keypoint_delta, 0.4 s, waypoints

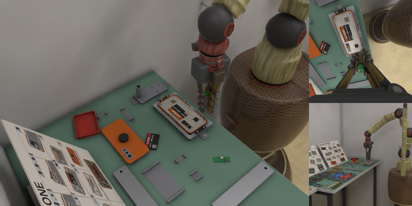R 130 621 579, 1 100 0, 92 -1 40, 10. Base. Camera 1567, -3 72 69, 100 4 0

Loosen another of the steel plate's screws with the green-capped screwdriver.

R499500500511500524491500480 B500500500
